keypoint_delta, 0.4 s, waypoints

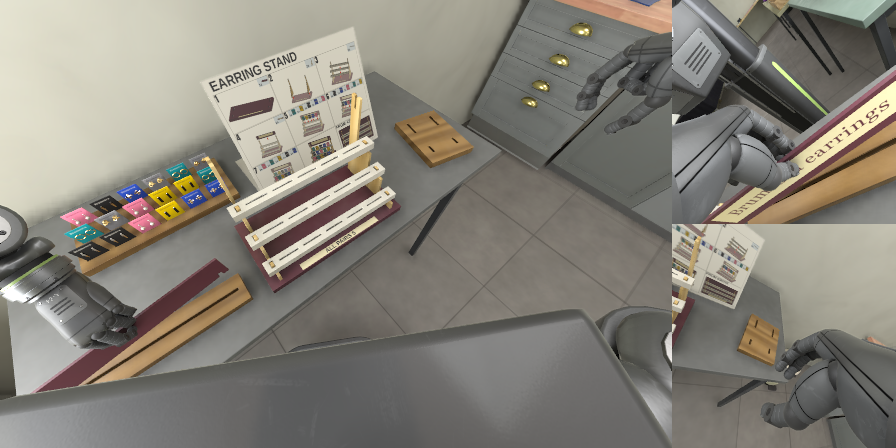R 352 205 294, 0 100 0, -15 0 99, 36, tips 13 15 104, 20 63 105, 5 63 105, -9 34 56, -18 32 50. L -332 418 55, 8 100 0, -72 6 69, 0, tips 13 -33 104, 21 -43 105, 6 -44 105, -8 -34 49, -17 -32 45. Base. Camera 1298, 0 86 51, 100 0 0

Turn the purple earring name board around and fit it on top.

R500500500501500496499500504t500499500i500501500m500500500r500500500l500500499 L480429547559492507565482521t504473485i495514493m498514491r500500500l500500500 B500500500
